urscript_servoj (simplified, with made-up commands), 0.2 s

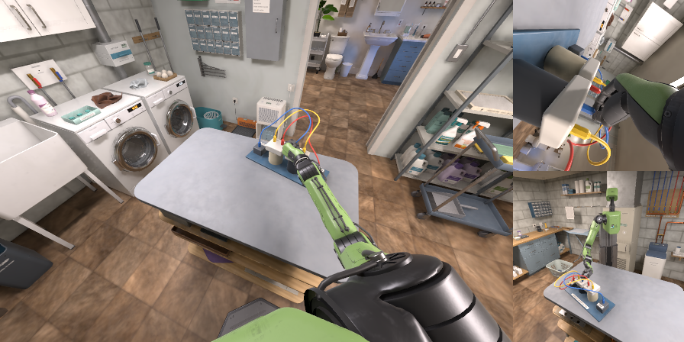R joints 14 29 83 -14 -55, 659 -432 168, 68 -72 -12, 73 68 5, 1, tips 14 39 124, 22 57 124, 7 53 126, -10 43 56. Torso joints 803. Base. Head -21 47. Camera 120 -26 678, 64 -24 -73, -36 -93 0
servoj([0.2438, 0.5086, 1.4537, -0.2376, -0.9636])
rq_move(252)
set_thumb([0.014, 0.039, 0.124])
set_index([0.022, 0.057, 0.124])
set_middle([0.007, 0.053, 0.126])
set_ring([-0.010, 0.043, 0.056])
set_torso([0.803])
set_base([0.000, 0.000, 0.0000])
set_head([-0.3672, 0.8253])

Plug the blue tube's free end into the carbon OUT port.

servoj([0.2497, 0.5053, 1.4315, -0.2315, -0.9639])
rq_move(255)
set_thumb([0.024, 0.088, 0.088])
set_index([0.019, 0.034, 0.112])
set_middle([0.003, 0.026, 0.107])
set_ring([-0.010, 0.042, 0.056])
set_base([0.000, 0.000, 0.0002])
